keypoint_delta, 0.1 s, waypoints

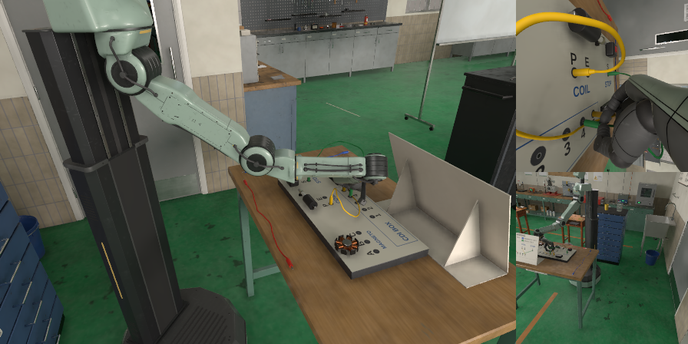R 320 633 1011, 45 74 51, -75 0 66, 0, tips 21 47 128, 25 68 129, 8 52 81, -14 49 73. Base. Camera 700, -2 48 88, 100 5 0

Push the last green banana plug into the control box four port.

R502518500504501496497501502t504516490i503484492m500500497r500501497 B500500500
